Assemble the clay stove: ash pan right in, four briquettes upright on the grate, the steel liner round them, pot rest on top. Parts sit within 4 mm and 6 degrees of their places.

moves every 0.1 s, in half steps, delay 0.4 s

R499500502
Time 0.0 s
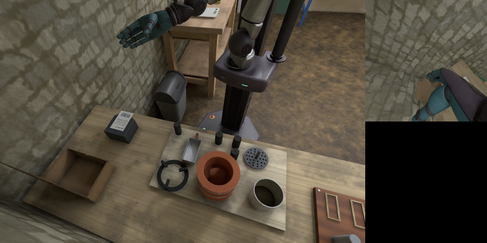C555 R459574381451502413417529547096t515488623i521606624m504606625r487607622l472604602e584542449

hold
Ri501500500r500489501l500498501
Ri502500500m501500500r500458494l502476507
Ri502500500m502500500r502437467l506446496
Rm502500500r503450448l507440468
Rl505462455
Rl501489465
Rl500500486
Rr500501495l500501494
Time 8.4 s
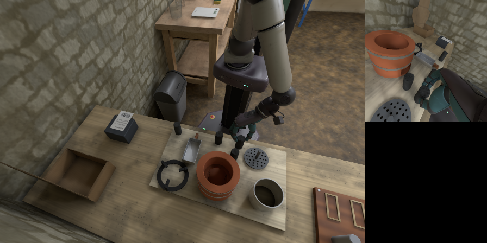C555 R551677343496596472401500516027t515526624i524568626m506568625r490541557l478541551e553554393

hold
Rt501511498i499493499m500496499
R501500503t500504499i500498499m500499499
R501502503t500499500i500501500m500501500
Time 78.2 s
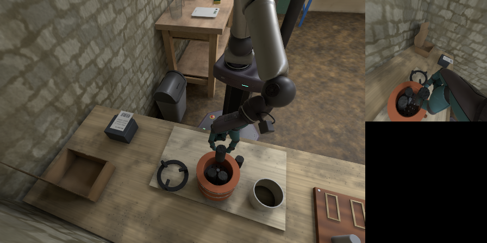C555 R524636311492595469403500524017t515524624i515567626m507545563r490543555l478542551e547550402

hold
hold
hold
hold
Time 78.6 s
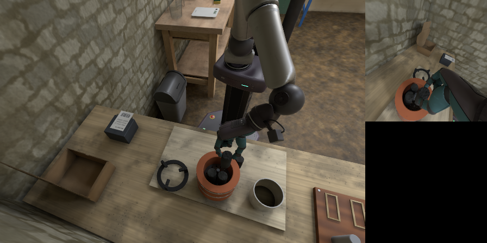C555 R526638309492595469403500524017t515524624i515567626m507545563r490543555l478542551e547551399

R498498503
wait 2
R499518504
R501540503
R501564503
R502576501
R501578503
R499574504
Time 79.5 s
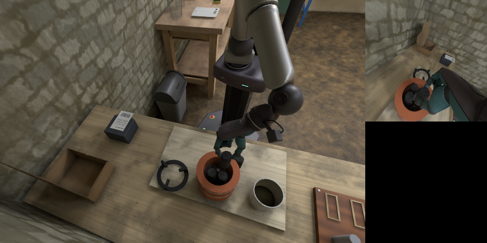C555 R526641309492595469403500524017t515524624i515567626m507545563r490543555l478542551e547552398

R499556504e505520472
R499538504
R501520503
hold
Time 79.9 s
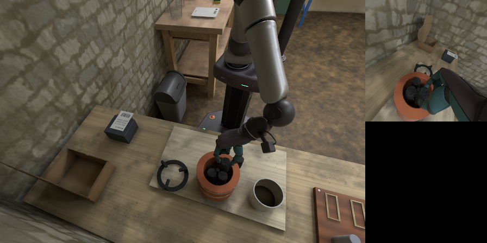C555 R526655309492595469403500524017t515524624i515567626m507545563r490543555l478542551e546556392

hold
hold
Rt502511498i502488497
R501500503t501504499i501496499
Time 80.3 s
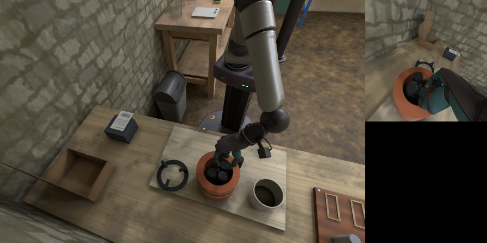C555 R526660309492595469403500524017t515524624i515567626m507545563r490543555l478542551e547558390

Rt500499500i500501500
R501498503t500497500i500503500
R499488502t500495500i500505500
R502476504500502500500t499488500i500513500m500499505r500498504l500499504
R513458513503504499500t500492500i500510500m500498507l500499503
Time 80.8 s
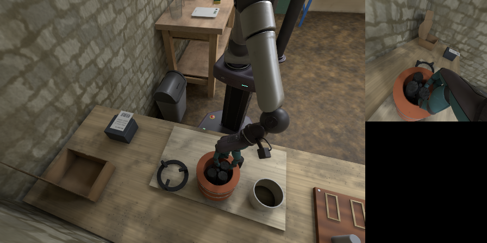C555 R526660309492595469403500524019t515523624i515568626m507545563r490543555l478542551e547558390

R529450525503504499500t500496500m500498508r500498507l501498506
R556458543504506498500m499500506r500499504l500499503
R576478556504506498500r500500504l500500503
R581516559506506499500m500501502r500500502l500500502
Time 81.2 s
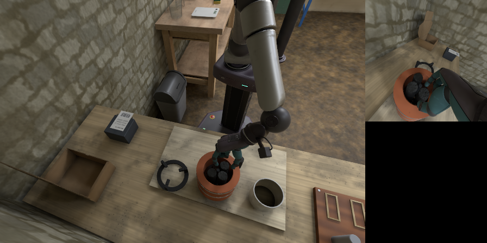C555 R527657309492595470403500525033t515513624i515579626m507544567r490542559l478541554e547557391

R569552552506506499500m500500501r500500502l501499502
R547578537506506499500r500500502l501500501
R527586521506506499500l501500501
R510572510r500500501l500500501
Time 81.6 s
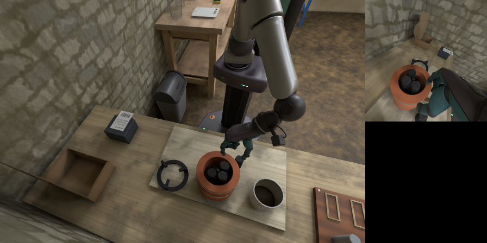C555 R538653317492596472404500528034t515513624i515580626m506544573r490541564l478540558e551553396

R504552505501504498500
R499528504
hold
hold
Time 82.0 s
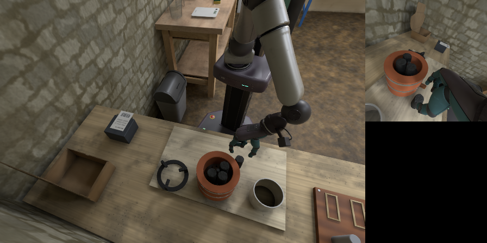C555 R544667322491597476405499531034t515513624i515580626m506543574r490541566l479539559e553558389

R499498502
hold
R499500502t500505500i500495500
R501512503
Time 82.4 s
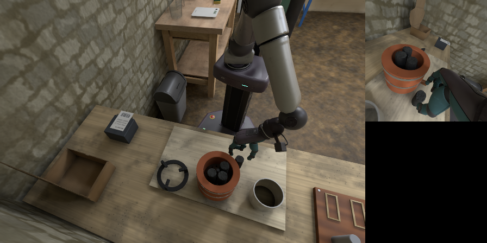C555 R544670322492597475405500532034t515513624i515580626m506543574r490541566l478539560e552559386

R499526502t500505500i500495500
R499536502t500504500i500494500
R499534502t500504500i500494500
R501522503500500500500t500504500i500494500
R501508503t500504500i500494500
Rt500504500i500493500
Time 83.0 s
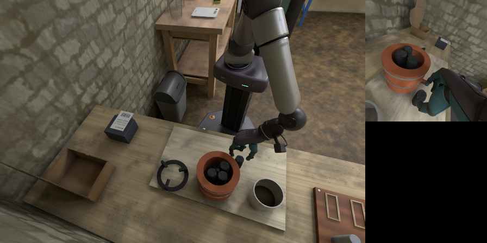C555 R544673322492597476405500532026t515518624i515575626m506543574r490541566l478539560e552561384

Rt500505500i500496500
Rt500505499i501494498
Rt501510498i502489497m500500497r500500497l501500498
Rt501515496i502485495
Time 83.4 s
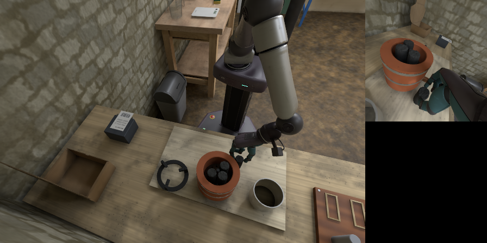C555 R544677322492597476405500532019t515522625i515569626m506543574r490541566l478539560e553563383

Rm500500497r500500497l501500497
Rt501516496i502485496m500500497r500500497l501500497
R499496502m500500497
R499482502500494500500m500500497r500500497l500500498
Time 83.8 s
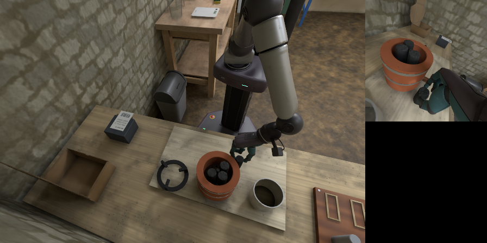C555 R544677322492597476405500532017t515523625i516567625m506543572r490541564l479539558e553563383

R499460502500488500500m500500497r500500497l500500498
R499430502500480500500
R499406504500476500500m500500497r500501497l500501498e500446568
R498388503500470500500
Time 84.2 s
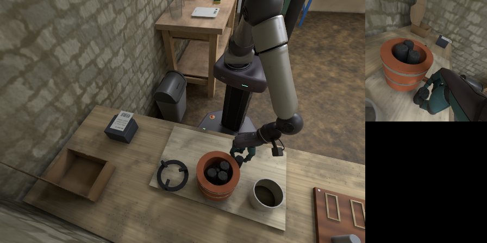C555 R544676322492597476405500532016t515524624i516567626m506543568r490540561l479539555e552562383

R499380504500468500500
R498378503500466500500m500501498r499501499l500501499
R498376503500466500500
R496376502500466500500
